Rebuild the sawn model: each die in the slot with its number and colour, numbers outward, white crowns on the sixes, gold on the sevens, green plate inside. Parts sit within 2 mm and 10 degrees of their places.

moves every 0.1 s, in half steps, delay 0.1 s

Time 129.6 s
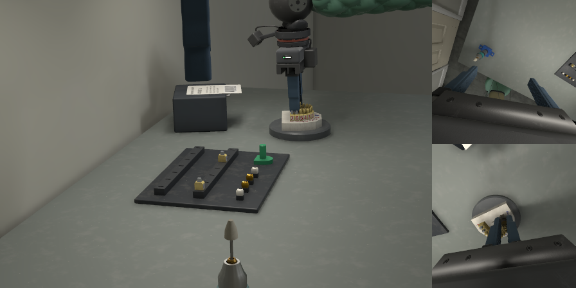C518 R536597603504600498531501595013e660535621 L494531405500600500499500600110e559493297

hold
hold
hold
R505494497
R505490497
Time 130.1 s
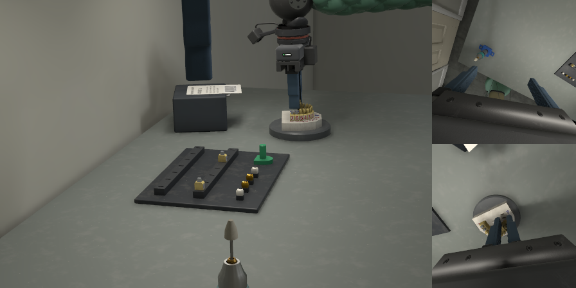C518 R536596603504600498531501595013e660536621 L494531405500600500499500600110e559493297

R505486497
R506486499
hold
R506496499
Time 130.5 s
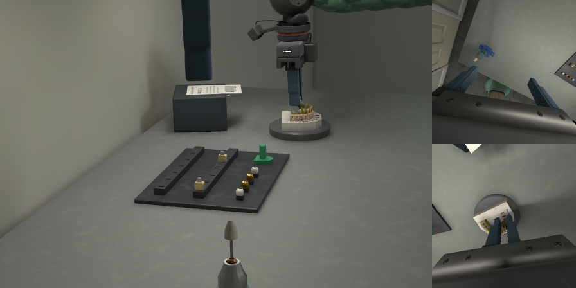C518 R536594603503600498531501595013e660536621 L494531405500600500499500600110e559493297

R505498497
hold
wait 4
R506496499
R508496498
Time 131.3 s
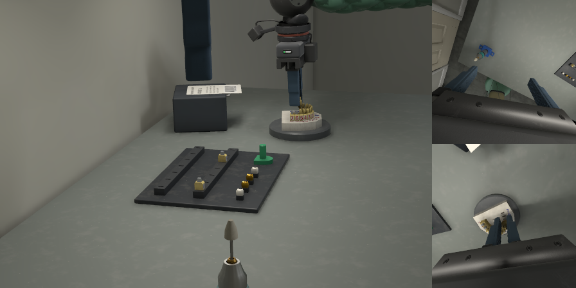C518 R536594603504600498531501595013e660536621 L494531405500600500499500600110e559493297

hold
hold
hold
hold
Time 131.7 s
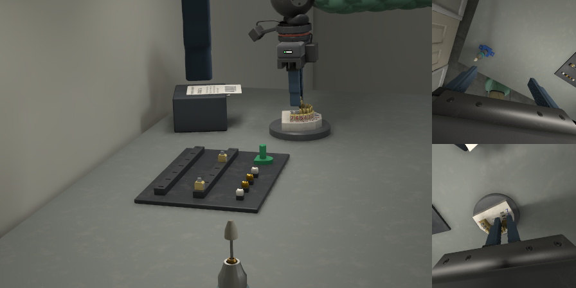C518 R536594603504600498531501595013e661537621 L494531405500600500499500600110e559493297

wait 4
R504498497501498504500
R504502497504498509500
R504506499504498511500
R504508499
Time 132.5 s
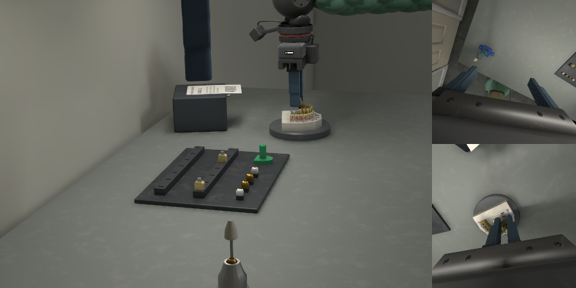C518 R536595603502600498531501595013e662541621 L494531405500600500499500600110e559493297

R504506497
R504506497
R504506497
hold
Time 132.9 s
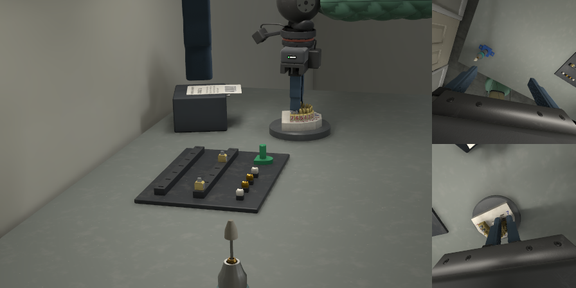C518 R536597603498600500530501595013e663545621 L494531405500600500499500600110e559493297

R504498497500500502500
hold
hold
R504496497500500500510
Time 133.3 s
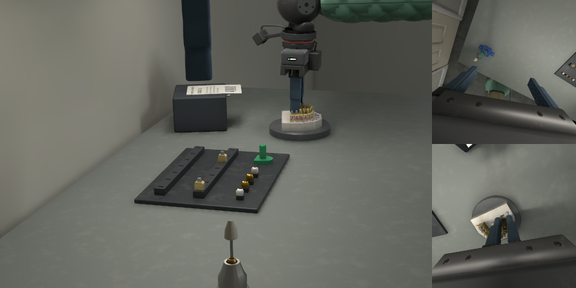C518 R536598603497600500530501595013e664545621 L494531405500600500499500600110e559493297

R504496497500500500505
hold
hold
hold
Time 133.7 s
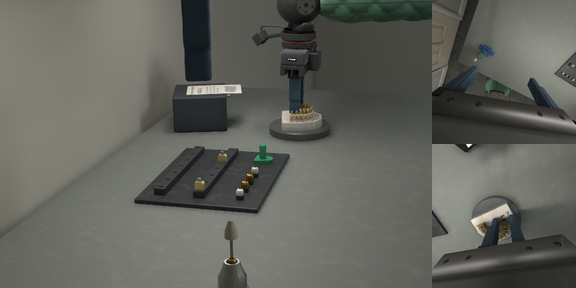C518 R536598603497600500530501595020e663545621 L494531405500600500499500600110e559493297

hold
R506492499
R504484499
R500472492500502500500
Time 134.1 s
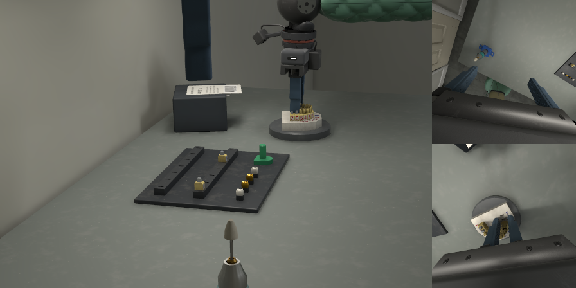C518 R536597603497600500530501595018e664546621 L494531405500600500499500600110e559493297

R493458477500504500500
R486460460500510500503
R476472444500522500500
R470486433500532500506
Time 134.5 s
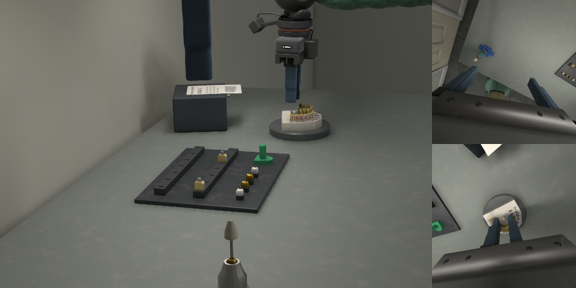C518 R534591599497600500534501594018e660538621 L494531405500600500499500600110e559493297

R469492429500536500500
R468494427500536500503
R466496425498538500500
R466498427498538500500e411418463
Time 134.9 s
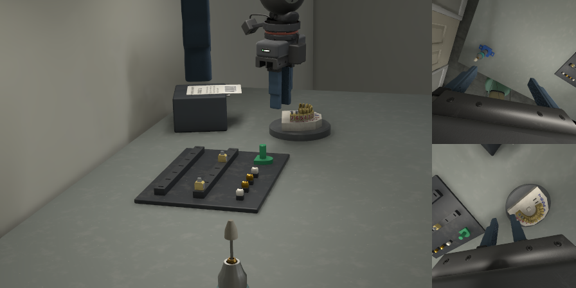C518 R525590582498600501560500580027e647506618 L494531405500600500499500600110e559493297

R466498427498536500500e410434462
R466496427498536500500e409442458
R466494425500536500500
R466496425500538500500
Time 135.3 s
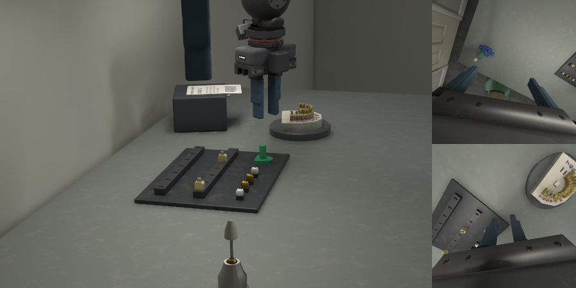C518 R517590567499600501579500561027e631491611 L494531405500600500499500600110e559492297

R466496427498536500500
R466496427498536500500
R467496429500536500500
R465494428500538500500
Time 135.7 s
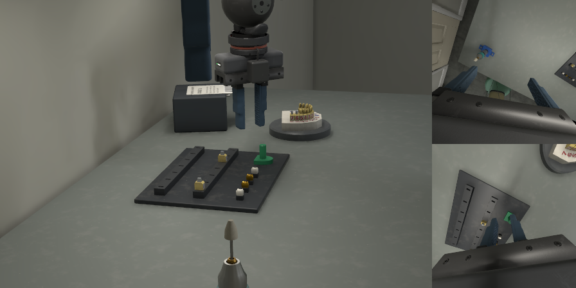C518 R510590551500600501593500537027e616481601 L494531405500600500499500600110e559492297

R464494426498538502500
R467496429498536502500
R466496427498536500500
R466496427500536500500
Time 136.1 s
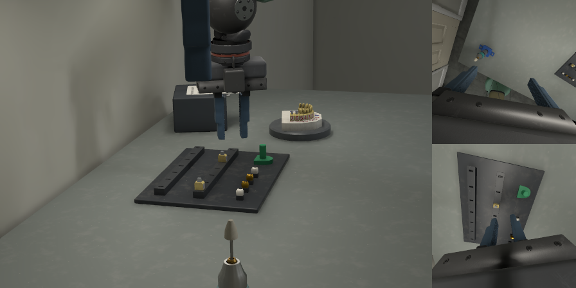C518 R502590538500600501599500513027e602474591 L494531405500600500499500600110e559492297

R467498429500536500500
R468500433498534500500
R471502439498530500500
R477504448500524500500
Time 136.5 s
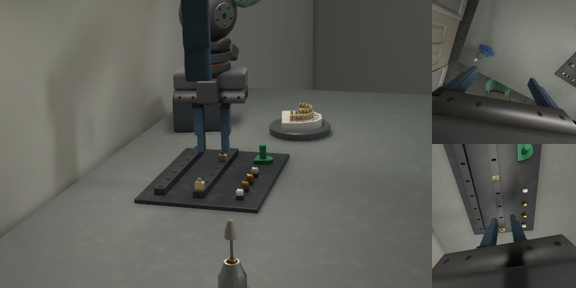C518 R494591521500600500599500483027e589469578 L494531405500600500499500600110e559492297

R481512457500516502500
R487514468500508502500
R494514483500504500500
R499510496
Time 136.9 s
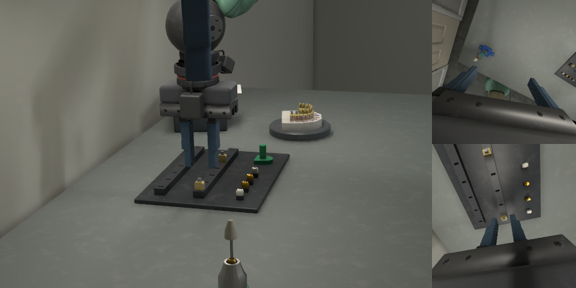C518 R490594513500600501596500472027e581469570 L494531405500600500499500600110e559492297

hold
hold
hold
hold
hold
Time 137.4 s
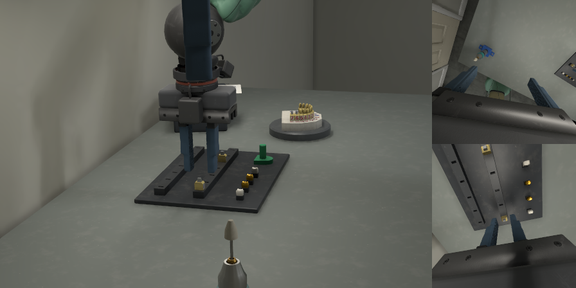C518 R489595513500600500596500472027e580470570 L494531405500600500499500600110e559492297

hold
R502498498
R500498498
Re483508487
hold
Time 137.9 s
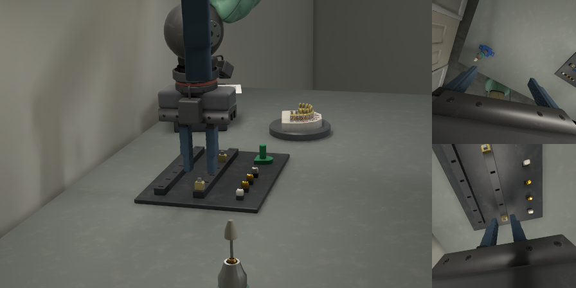C518 R489595513500600500596500472027e580470570 L494531405500600500499500600110e559492297

hold
R504506499
R504516499500500502495
R502520500
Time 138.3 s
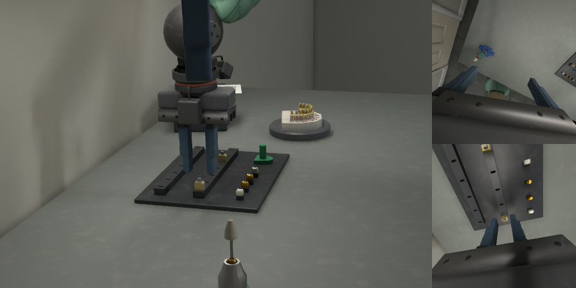C518 R489596513500600500596500472027e579469569 L494531405500600500499500600110e559492297

R502518498500500500500
R502512498
R504506497
R504500499
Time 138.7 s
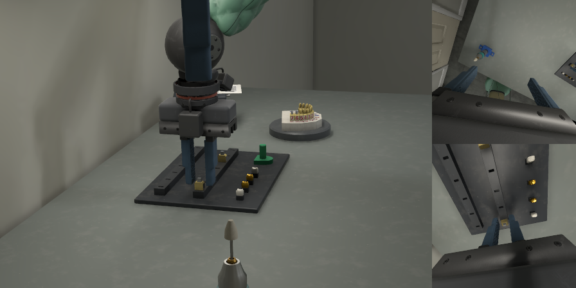C518 R489601513500600500596500472022e578472569 L494531405500600500499500600110e559492297

hold
R502496500500500500478
R502496498
hold
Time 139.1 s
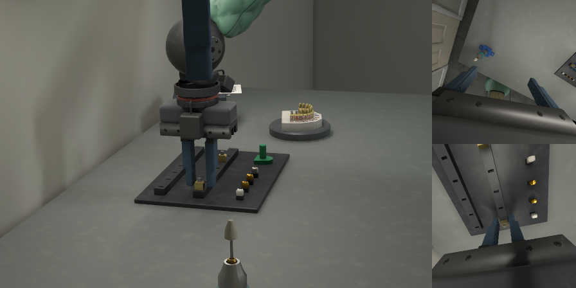C518 R489601513500600500596500472022e578472569 L494531405500600500499500600110e559492297

hold
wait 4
R502494500
R502490500
R502486498
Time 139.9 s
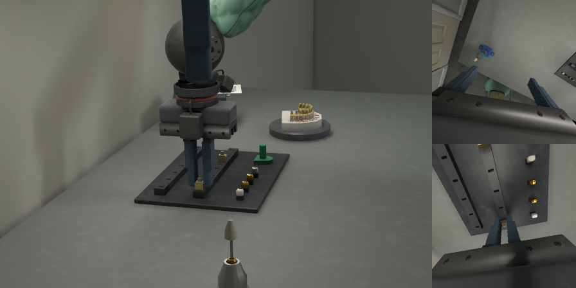C518 R489601513500600500596500472013e578472569 L494531405500600500499500600110e559492297

R504482497
R504472499
R504460501500498500500
R508442511500490500500
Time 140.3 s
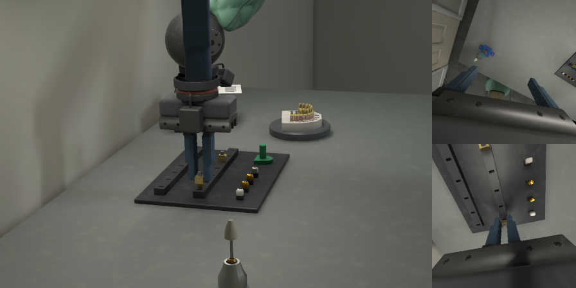C518 R489598513500600500596500472013e579470569 L494531405500600500499500600110e559492297

R513434524500480500500
R523442544500472500500e534500534
R533462561500466500500e540510543
R537480568500462500500
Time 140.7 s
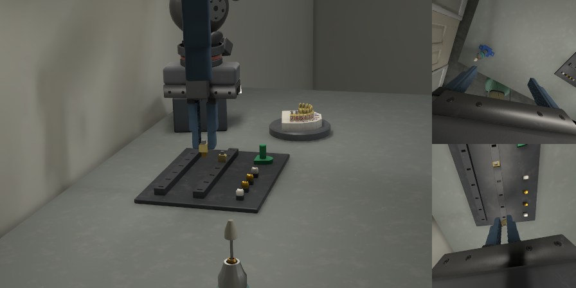C518 R492586519500600500599500485013e588467576 L494531405500600500499500600110e559492297

R537490572502460500500
R538496574502462500500
R539496571502462500500
R539496571502462500500
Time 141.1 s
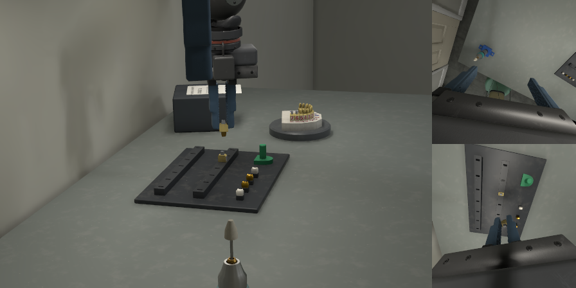C518 R499584532499600500599501511013e601472589 L494531405500600500499500600110e559492297

R539496571502462500500
R539498570500462498500
R537496572500462498500
R538496574502462500500
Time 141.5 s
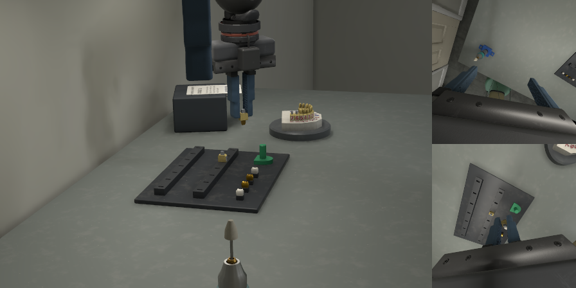C518 R507584548500600500592500539013e615480600 L494531405500600500499500600110e559492297

R539496571502462500500
R539496570500462500500
R539496571500462500500
R537498572502462500500
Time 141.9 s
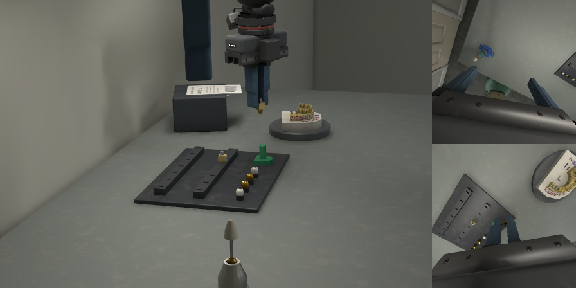C518 R516584566500600500574500567013e629490610 L494531405500600500499500600110e559492297

R537496572502462500500
R539496571502462500500
R539496571500464500500
R539498571500464500500
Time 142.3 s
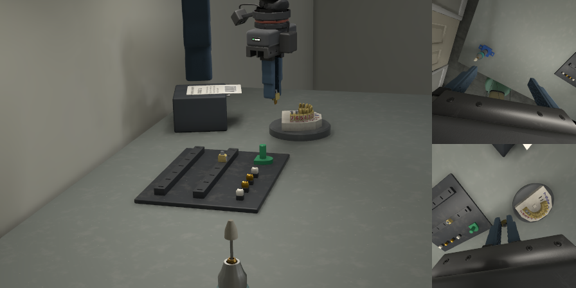C518 R523584582500600500552500585013e644503617 L494531405500600500499500600110e559493297

R539500571502464500500
R536504566502466500500
R532510557502472500500
R527522539502482500500
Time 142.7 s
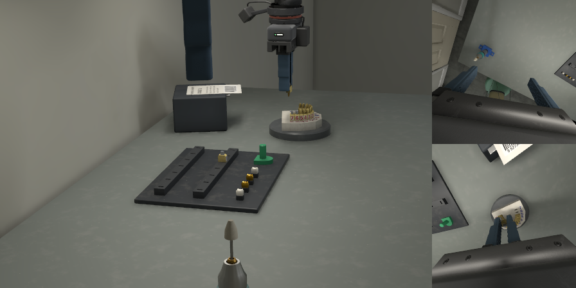C518 R531585598499600500528500596013e656524621 L494531405500600500499500600110e559493297

R517532521500490500500
R509526506
R506516499
hold
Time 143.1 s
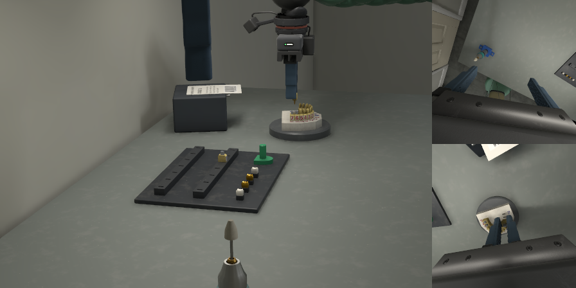C518 R534591604500600500519500598013e660536621 L494531405500600500499500600110e559493297

hold
R504496499
hold
R505496497
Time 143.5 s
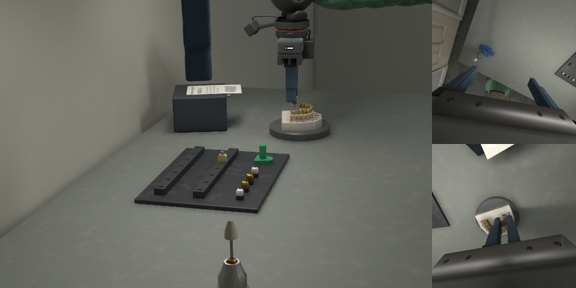C518 R534592604500600500519500598013e660536621 L494531405500600500499500600110e559493297

R507500496
R507504496
R508508498
R508508498
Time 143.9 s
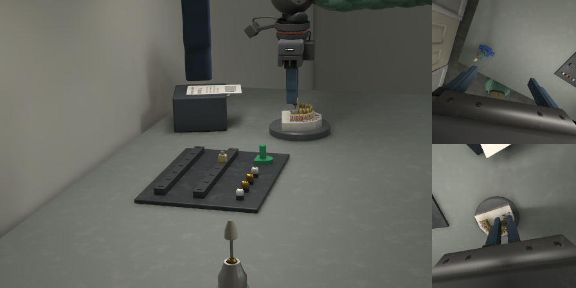C518 R534593604500600500519500598013e660537621 L494531405500600500499500600110e559493297

R508506498
R505506497
R505506497
R506506499
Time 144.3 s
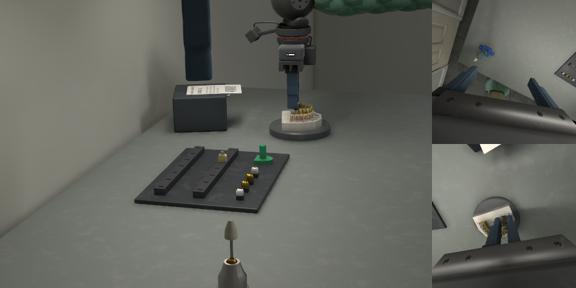C518 R534596603500600500519500598013e661538621 L494531405500600500499500600110e559493297

R506506499
R504506499
hold
hold
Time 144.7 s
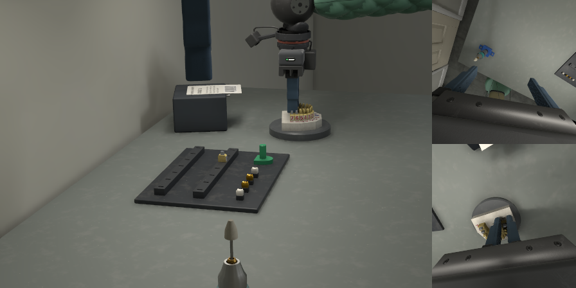C518 R534598604500600500519500598013e660537621 L494531405500600500499500600110e559493297

hold
hold
R504496499
hold
hold
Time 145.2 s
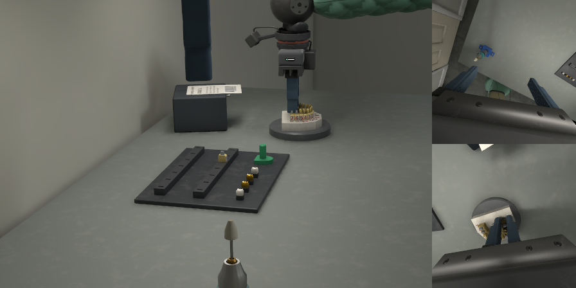C518 R534598604500600500519500598013e660537621 L494531405500600500499500600110e559493297

hold
R504496499500500502510
R504496499500500500505
hold
R504496497
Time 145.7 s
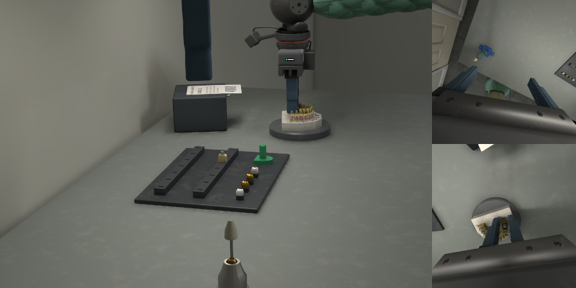C518 R534598604500600500519500598023e660536621 L494531405500600500499500600110e559493297

hold
hold
R508492498
R508484498
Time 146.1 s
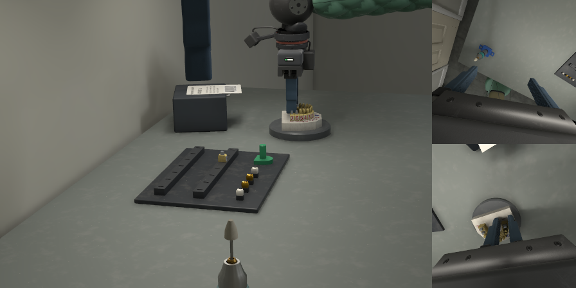C518 R534598604500600500519500598018e660536621 L494531405500600500499500600110e559493297

R505474493502502500500
R496462480502506500500
R487460468500516500504
R482472461500528500500
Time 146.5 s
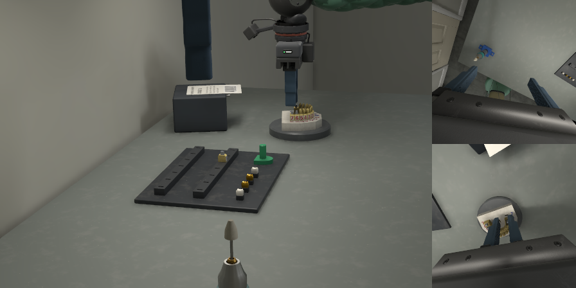C518 R533592601500600500522499597018e659533621 L494531405500600500499500600110e559493297

R478484455500534500506
R476490454500538502500
R476494454500538502503
R477496456498538500500
